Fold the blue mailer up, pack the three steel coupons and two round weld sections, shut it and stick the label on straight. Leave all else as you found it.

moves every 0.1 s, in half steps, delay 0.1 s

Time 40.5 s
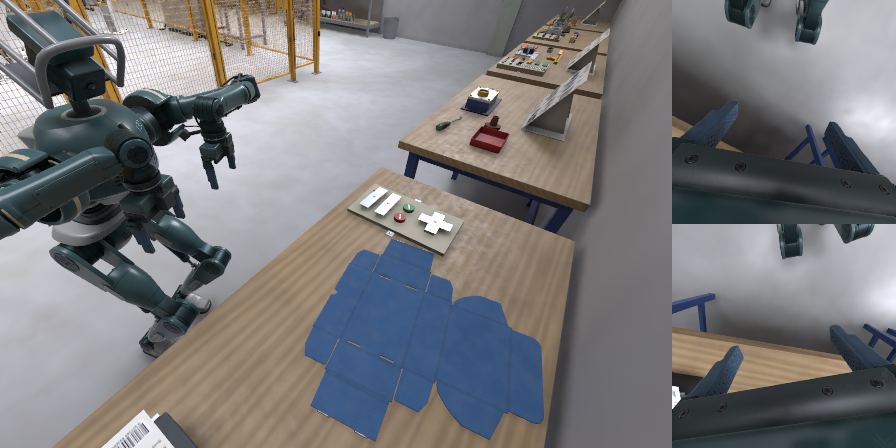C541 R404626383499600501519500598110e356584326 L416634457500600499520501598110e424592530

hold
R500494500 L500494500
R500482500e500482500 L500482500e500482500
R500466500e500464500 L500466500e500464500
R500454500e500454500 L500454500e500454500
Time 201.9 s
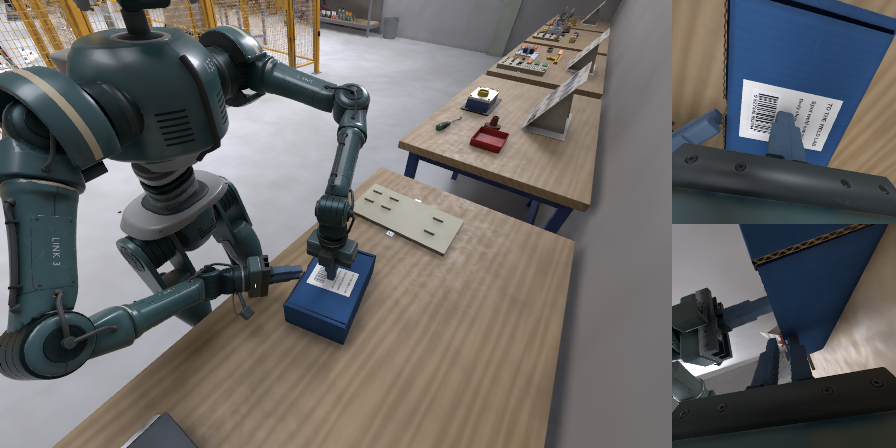C541 R483652378593516532481598505014e404603303 L500651374501600499592499462000e512569443

L462510516
Le499498496
hold
hold
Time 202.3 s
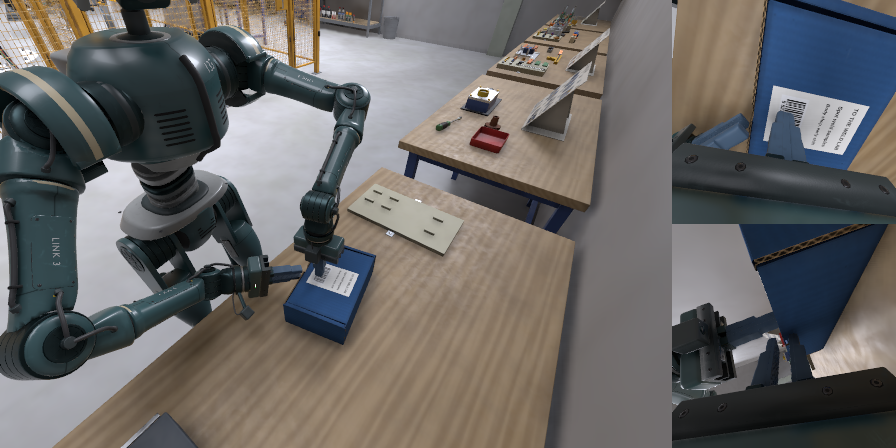C541 R483652378593516532481598505014e404603303 L495651376501600499592499462000e512568443

R482486473500500500526 L494474506502500503540
R460474447 L501438509502500503540
R452462436 L522422514500500500540
R458456434e445436457 L535430527501500502540
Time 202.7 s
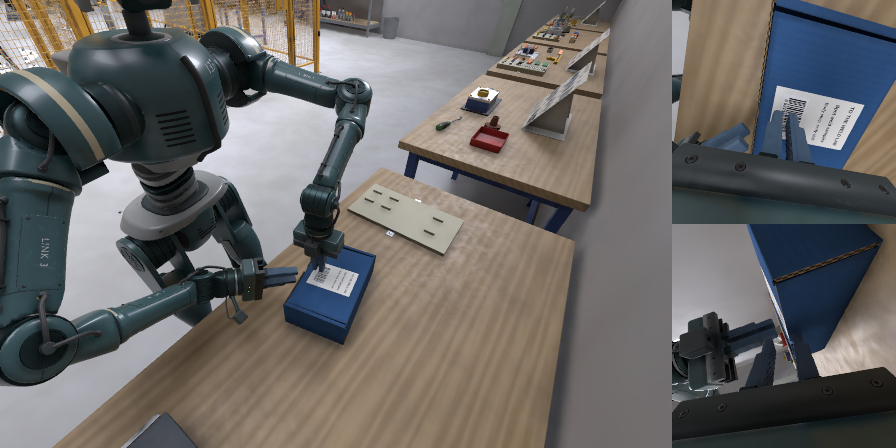C541 R478648371593516532481598505032e395596296 L495643378500600500592500461016e514562447

R464454432e445430462 L547438534501500502540
R466454431 L549440537
R463452431 L547442538
R465456437 L546446536
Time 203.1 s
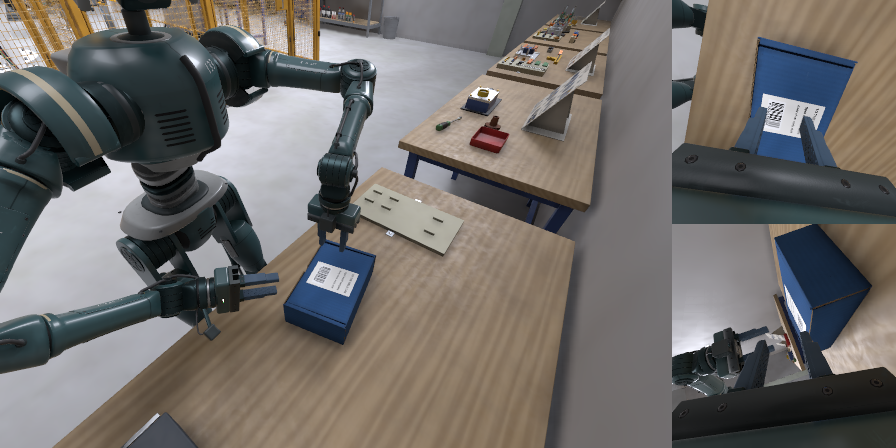C541 R469638356593516532481598504040e381580289 L505629385500600500592500461052e516555458

R479474461 L530466523
R493492486
hold
R502500499500502500500
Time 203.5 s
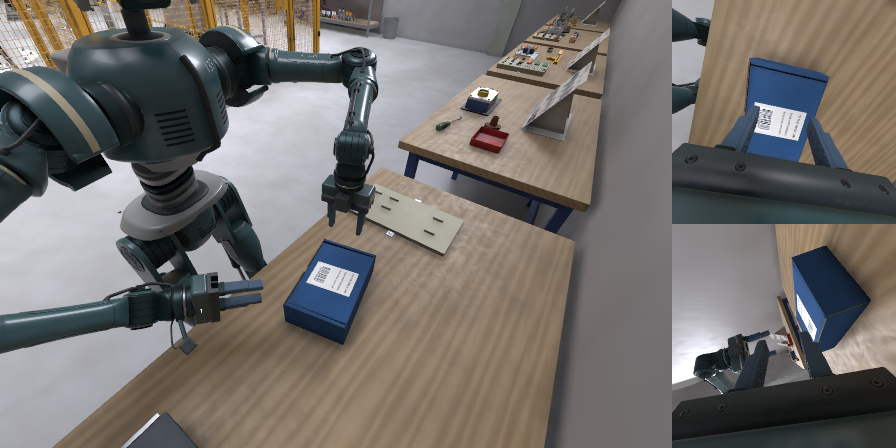C541 R465633349593516532481598504040e376575288 L510623389500600500592500461060e516553462

hold
hold
hold
hold
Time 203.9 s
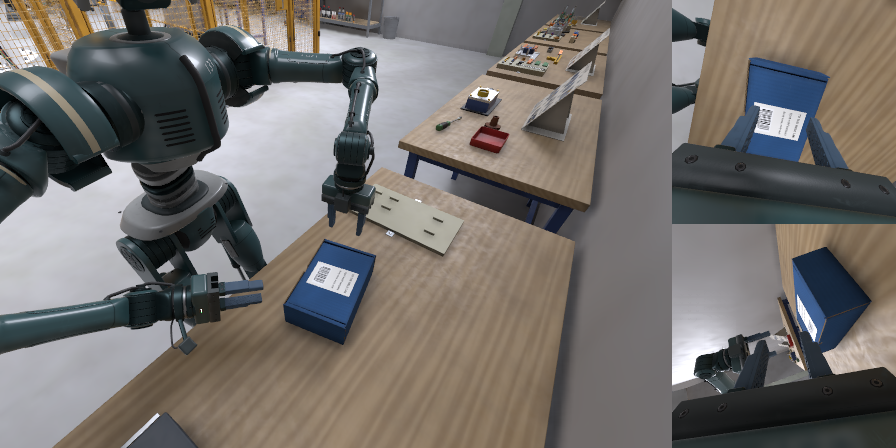C541 R466633349594516531481598504040e376575289 L510623389500600500592500461060e516553462

hold
hold
hold
hold
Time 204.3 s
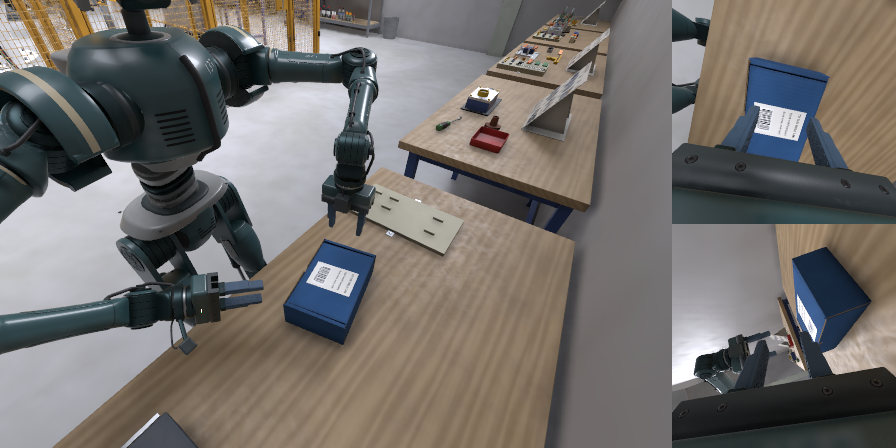C541 R466633349594516531481598504040e376575289 L510623389500600500592500461060e516553462

hold
hold
hold
hold
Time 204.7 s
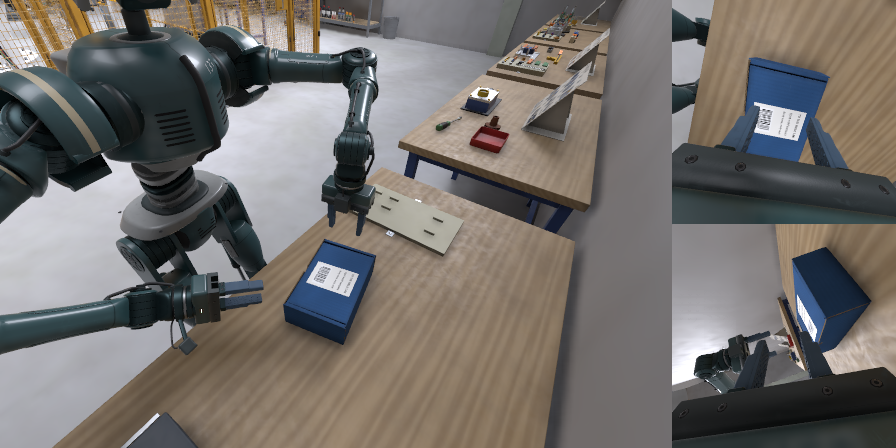C541 R466633349594516531481598504040e376575289 L510623389500600500592500461060e516553462

done
